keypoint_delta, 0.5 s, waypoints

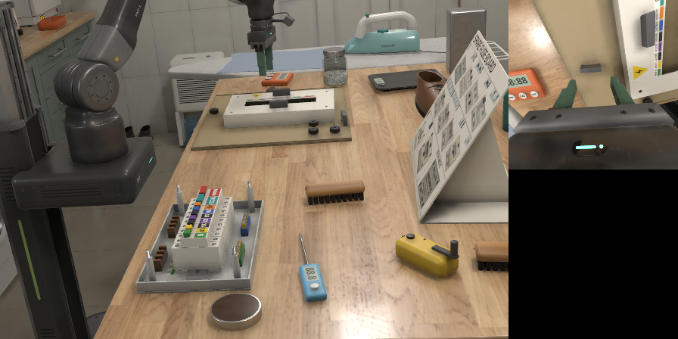R -12 500 1996, 0 100 -1, -32 -1 -95, 60. Base. Camera 1460, -4 38 92, 100 10 0

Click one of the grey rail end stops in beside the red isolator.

R502571503501499501500500502 B500500500
